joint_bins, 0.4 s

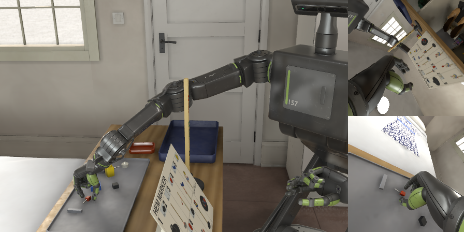R joints 74 29 -89 37 -131 69 -94, 647 -420 19, -1 -2 -100, 41 -91 1, 16, tips 15 25 124, 16 69 125, 6 43 74, -10 40 66, -22 39 60. L joints 23 79 -53 121 16 28 -42, 419 185 181, 90 -44 0, 44 90 -3, 35, tips 15 -22 125, 23 -72 125, 6 -72 125, -10 -40 66, -21 -39 60. Torso joints 239. Base. Camera 1198 607 712, -63 -69 -35, -73 68 -3

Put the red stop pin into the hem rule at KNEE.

128 126 128 127 128 127 128 22 128 130 128 128 124 128 128 128 128 128 128 128 128 128 128 128 128 128 128 128 128 128 92 128 128 128 128 128 128 128 128 128 128 128 128 128 128 128 128 128 128 128
